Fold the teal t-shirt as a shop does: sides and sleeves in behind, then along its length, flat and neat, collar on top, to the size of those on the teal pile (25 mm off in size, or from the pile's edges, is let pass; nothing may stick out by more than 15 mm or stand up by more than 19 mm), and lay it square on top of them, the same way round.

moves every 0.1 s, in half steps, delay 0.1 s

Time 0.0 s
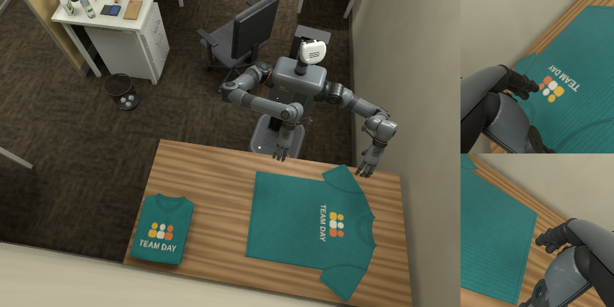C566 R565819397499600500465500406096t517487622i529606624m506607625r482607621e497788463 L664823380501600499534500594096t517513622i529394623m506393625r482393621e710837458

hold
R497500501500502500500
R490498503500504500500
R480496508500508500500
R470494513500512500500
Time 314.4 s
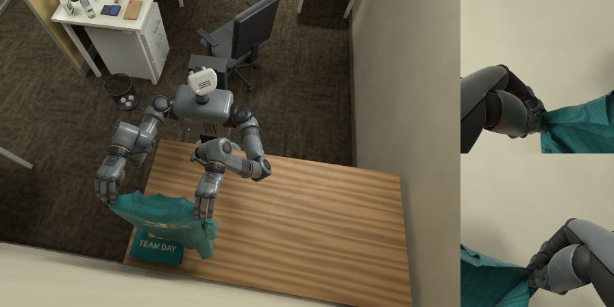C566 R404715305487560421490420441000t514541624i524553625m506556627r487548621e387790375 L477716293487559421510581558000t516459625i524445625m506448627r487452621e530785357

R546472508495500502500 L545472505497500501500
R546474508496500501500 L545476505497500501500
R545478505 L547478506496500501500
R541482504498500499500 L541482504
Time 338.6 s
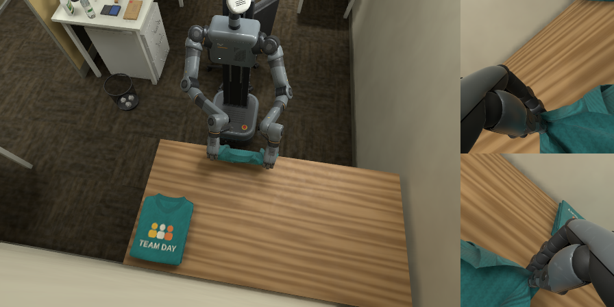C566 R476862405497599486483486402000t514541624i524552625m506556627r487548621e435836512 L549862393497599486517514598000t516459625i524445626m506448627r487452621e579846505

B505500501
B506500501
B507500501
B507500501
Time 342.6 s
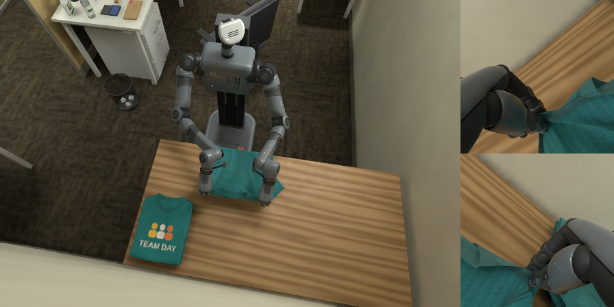C566 R467862352497599486483486402000t514541624i524552625m506556627r487548621e426836458 L540862339497599486517514598000t516459625i524445626m506448627r487452621e570846451

B518500500
B518500500
B518500500
B518500500
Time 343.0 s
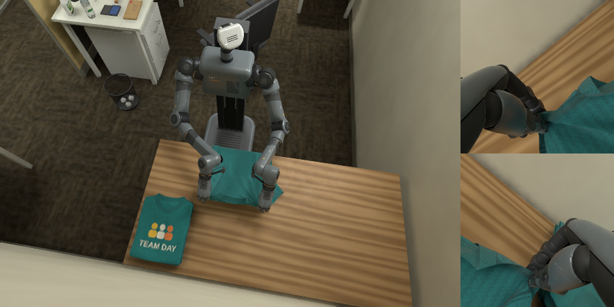C566 R466862344497599486483486402000t514541624i524552625m506556627r487548621e425836450 L539862331497599486517514598000t516459625i524445626m506448627r487452621e568846443

B517500500
B517500500
B517500500
B518500500
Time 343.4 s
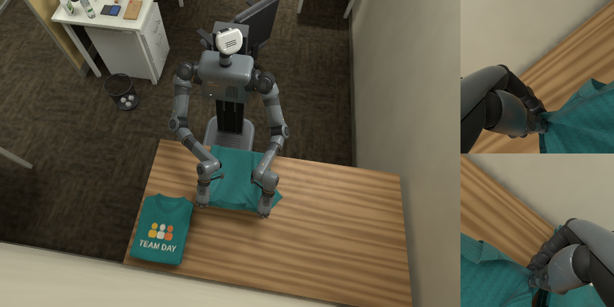C566 R464862336497599486483486402000t514541624i524552625m506556627r487548621e424836443 L538862324497599486517514598000t516459625i524445626m506448627r487452621e567846436

B518500500
B517500500
B517500500
B517500500
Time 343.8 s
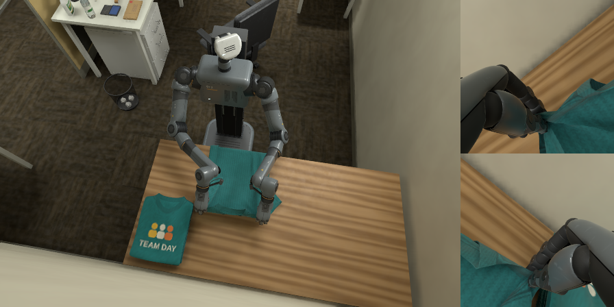C566 R463862329497599486483486402000t514541624i524552625m506556627r487548621e422836435 L536862316497599486517514598000t516459625i524445626m506448627r487452621e566846428

B517500500
B516500500
B516500500
B516500500
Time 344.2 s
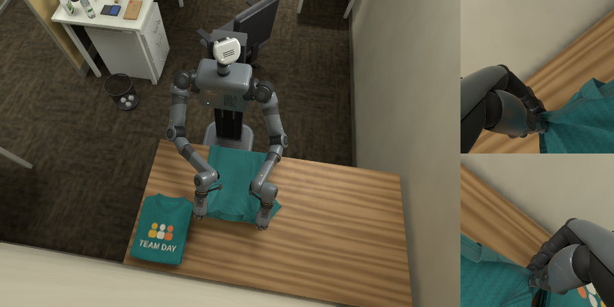C566 R462862322497599486483486402000t514541624i524552625m506556627r487548621e421836428 L535862309497599486517514598000t516459625i524445626m506448627r487452621e565846421

B516500500
B516500500
B516500500
B515500500
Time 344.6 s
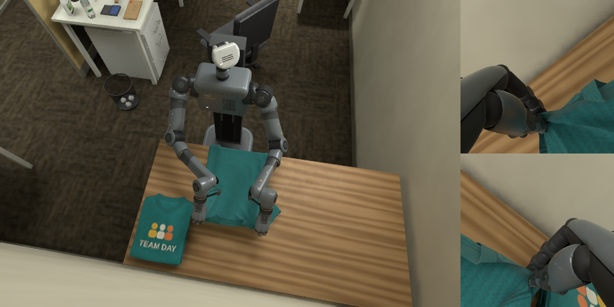C566 R461862315497599486483486402000t514541624i524552625m506556627r487548621e420836421 L534862302497599486517514598000t516459625i524445626m506448627r487452621e563846414

B515500500
B514500500
B514500500
B514500500
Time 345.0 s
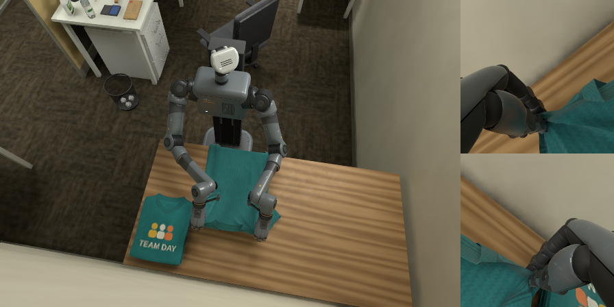C566 R460862308497599486483486402000t514541624i524552625m506556627r487548621e419836415 L533862296497599486516514598000t516459625i524445626m506448627r487452621e562846408

B514500500
B513500500
B512500500
B512500500
